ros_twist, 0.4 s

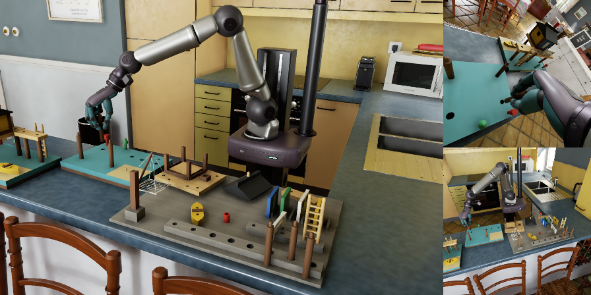R 434 -443 113, 0 -1 -100, 74 -67 0, 5, tips 15 35 124, 23 53 125, 7 56 125, -10 43 56, -22 42 51. Base. Camera 1315 393 496, -85 -37 -36, -41 91 3

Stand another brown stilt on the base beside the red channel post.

twist: {linear: {x: 0.000, y: 0.004, z: 0.000}, angular: {x: 0.00, y: 0.00, z: 0.00}}
gripper: {position: 0.000}
thumb: {thumb_x: 0.000, thumb_y: 0.000, thumb_z: 0.000}
index: {index_x: 0.000, index_y: 0.000, index_z: 0.000}
middle: {middle_x: 0.000, middle_y: 0.000, middle_z: 0.000}
ring: {ring_x: 0.000, ring_y: 0.000, ring_z: 0.000}
little: {little_x: 0.000, little_y: 0.000, little_z: 0.000}
cmd_vel: {linear: {x: 0.000, y: 0.000}, angular: {z: 0.000}}
